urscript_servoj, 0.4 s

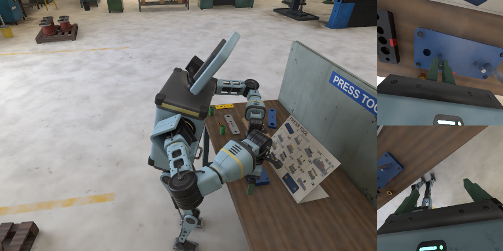R joints 131 73 -101 121 108 -101 50, 345 -350 317, 0 1 -100, 0 -100 -1, 110. L joints 93 29 -101 114 78 -80 109, 364 89 83, 0 0 -100, 38 -93 0, 11. Torso joints 505. Base. Camera 250 -1042 1087, -18 78 -60, 97 23 0
servoj([2.2933, 1.2678, -1.7595, 2.1195, 1.8777, -1.7572, 0.8670]) # right
rq_move(0) # right
servoj([1.6252, 0.5088, -1.7559, 1.9886, 1.3662, -1.3905, 1.8959]) # left
rq_move(231) # left
set_torso([0.505])
set_base([0.000, 0.000, 0.0000])

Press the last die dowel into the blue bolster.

servoj([1.6079, 0.5018, -1.7668, 1.9762, 1.3447, -1.3815, 1.8955]) # left
rq_move(255) # left
set_base([0.000, 0.000, -0.0001])
